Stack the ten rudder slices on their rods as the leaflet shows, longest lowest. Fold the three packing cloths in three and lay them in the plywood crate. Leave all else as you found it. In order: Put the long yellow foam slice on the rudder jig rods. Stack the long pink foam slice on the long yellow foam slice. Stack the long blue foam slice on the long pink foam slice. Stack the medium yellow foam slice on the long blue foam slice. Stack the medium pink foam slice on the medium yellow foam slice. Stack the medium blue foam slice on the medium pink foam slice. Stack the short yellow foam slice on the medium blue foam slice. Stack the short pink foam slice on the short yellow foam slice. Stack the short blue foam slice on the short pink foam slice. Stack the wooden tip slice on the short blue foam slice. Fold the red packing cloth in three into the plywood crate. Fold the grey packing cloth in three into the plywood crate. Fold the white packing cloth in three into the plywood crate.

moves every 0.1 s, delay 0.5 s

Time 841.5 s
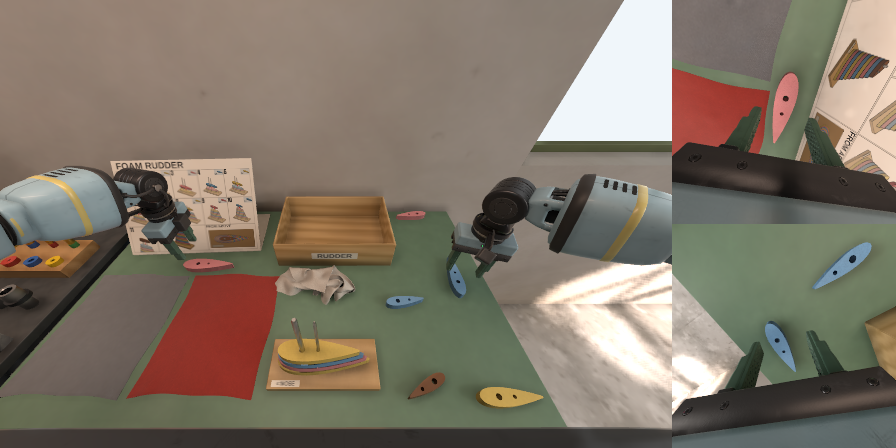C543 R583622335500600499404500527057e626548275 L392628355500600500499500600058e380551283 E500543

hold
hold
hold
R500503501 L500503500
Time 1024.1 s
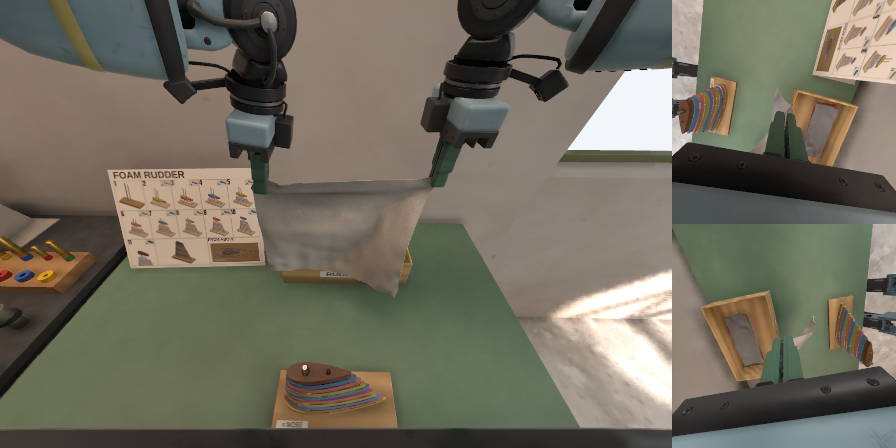C543 R540552329500600500501500400002e599500280 L467557329478597500498500600002e417496284 E500543

hold
hold
hold
hold
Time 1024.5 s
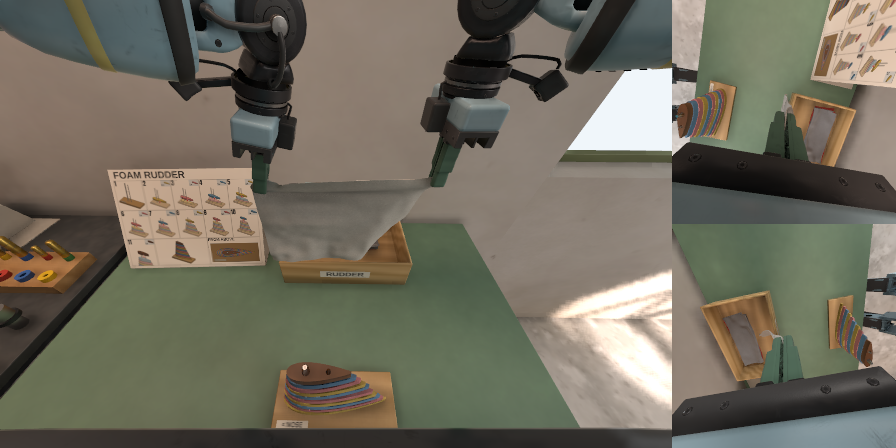C543 R540552329499600500501500400002e599500280 L467556329475597500498499600002e418495284 E500543

L498501500500500499500
L499501500500500496500
L500501500500500492500
R501500500 L501501500500500488500
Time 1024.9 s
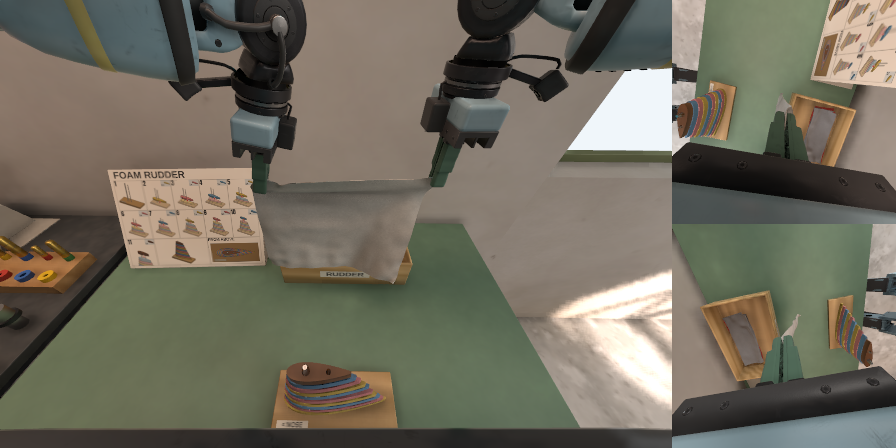C543 R540552329499600500501500400002e599500280 L467556329475597500498499600002e418495284 E500543

L501501500500500486500
R500500500 L502501500500500486500
L502501500500500486500e479507496
R500499500 L502500500500500487500
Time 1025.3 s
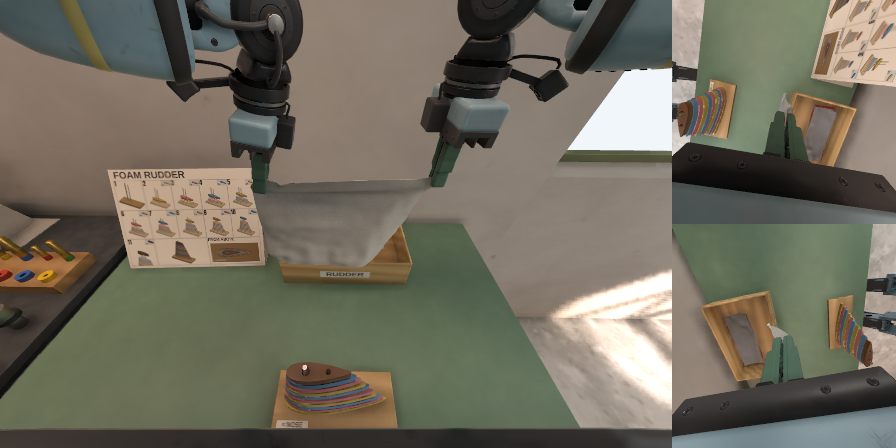C543 R540552329499600500501500400002e599500280 L467557329480598500498499600002e415496283 E500543

L502500500500500490500
R499500500 L501500500500501494500
L501500500500501497500
hold
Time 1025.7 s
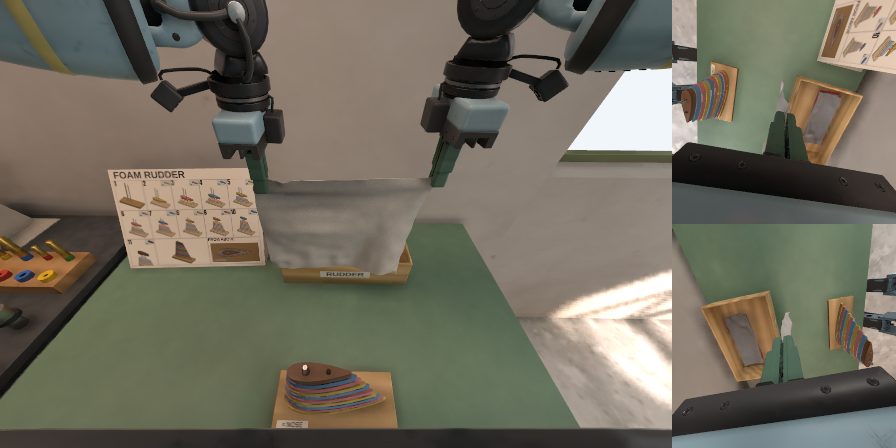C543 R540552329500600500501500400002e599500280 L468557329499600500498499600002e406500282 E500543

hold
hold
hold
hold
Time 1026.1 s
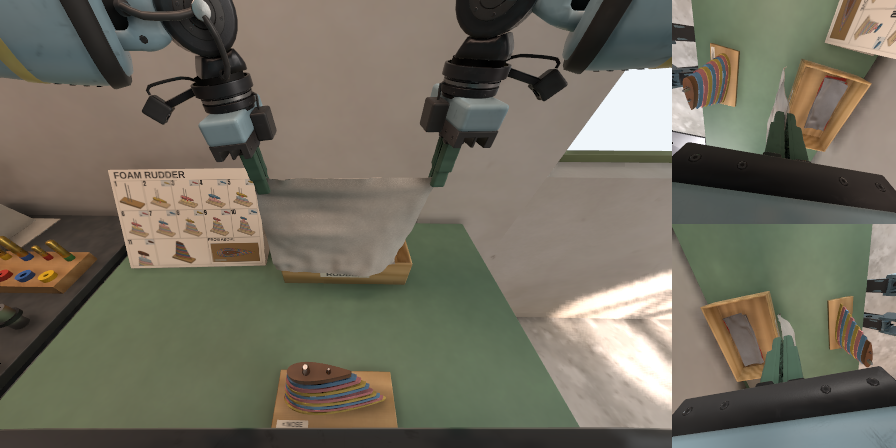C543 R540552330500600500501500400002e599500280 L469557329512599501498500600002e401502282 E500543

hold
hold
hold
hold
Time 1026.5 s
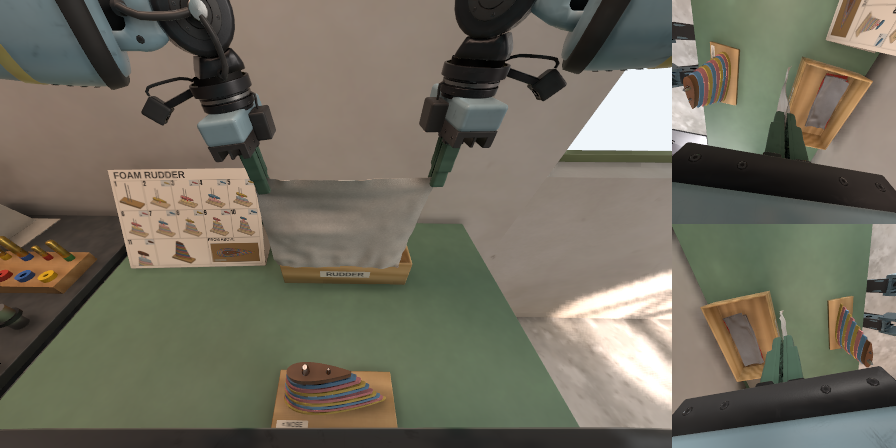C543 R540552330500600500502500400002e599500280 L469557329512599500499500600002e401502282 E500543

hold
hold
hold
hold
